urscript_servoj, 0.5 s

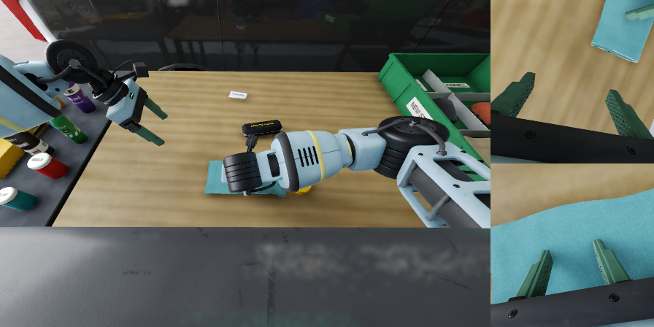R joints 95 13 -99 112 -137 91 103, 430 2 26, 45 -2 -89, -2 -100 1, 54. L joints 98 56 -74 101 -81 77 -39, 514 241 150, 6 -42 -91, -99 -16 1, 93. Torso joints 440. Base. Head 0 58. Camera 164 0 518, 53 0 -85, 0 -100 0
servoj([1.6643, 0.2287, -1.7354, 1.9522, -2.3933, 1.5856, 1.8064]) # right
rq_move(129) # right
servoj([1.7183, 0.9840, -1.2843, 1.7550, -1.4149, 1.3367, -0.6813]) # left
rq_move(39) # left
set_torso([0.440])
set_base([0.000, 0.000, 0.0000])
set_head([0.0020, 1.0100])

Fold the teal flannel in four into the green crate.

servoj([1.6465, 0.2278, -1.7479, 1.9343, -2.4141, 1.5671, 1.8053]) # right
rq_move(163) # right
servoj([1.7188, 0.9825, -1.2842, 1.7525, -1.4146, 1.3374, -0.6822]) # left
